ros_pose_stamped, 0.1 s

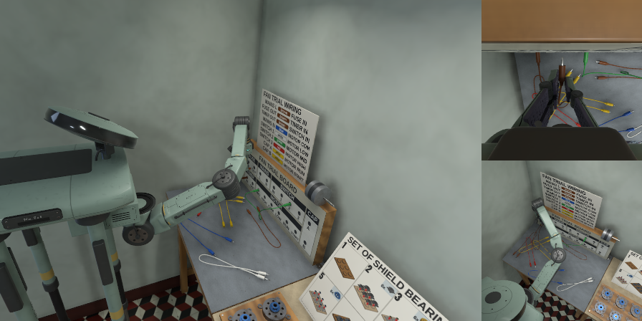R 783 235 179, 15 0 -99, -1 -100 -1, 11. Base. Camera 186 -874 867, 40 79 -46, 90 -42 7
pose: {position: {x: 0.7829, y: 0.2348, z: 0.1790}, orientation: {x: -0.997, y: 0.006, z: -0.074, w: 0.002}}
gripper: {position: 0.0108}
base: {forward: 0.0000, left: 0.0000, turn_left: 0.000}

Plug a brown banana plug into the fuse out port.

pose: {position: {x: 0.7882, y: 0.2358, z: 0.1800}, orientation: {x: -0.998, y: 0.007, z: -0.063, w: 0.001}}
gripper: {position: 0.0000}
